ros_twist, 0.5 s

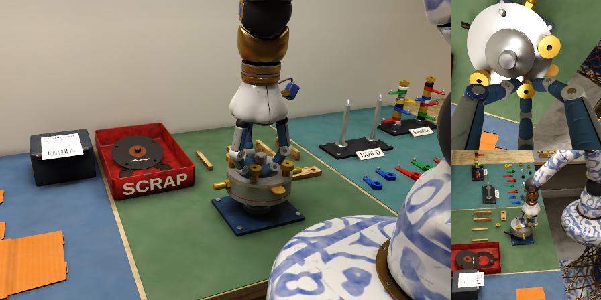R 404 -6 120, 0 0 -100, -96 29 0, 19, tips 0 -17 146, 15 9 146, -15 9 146. Base. Camera -65 379 429, 75 -52 -42, -56 -83 3

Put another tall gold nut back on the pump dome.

twist: {linear: {x: 0.000, y: 0.000, z: 0.002}, angular: {x: 0.00, y: 0.00, z: 0.48}}
gripper: {position: 0.023}
thumb: {thumb_x: 0.000, thumb_y: -0.023, thumb_z: 0.009}
index: {index_x: 0.029, index_y: 0.014, index_z: 0.013}
middle: {middle_x: -0.028, middle_y: 0.018, middle_z: 0.015}
cmd_vel: {linear: {x: 0.000, y: 0.000}, angular: {z: 0.000}}
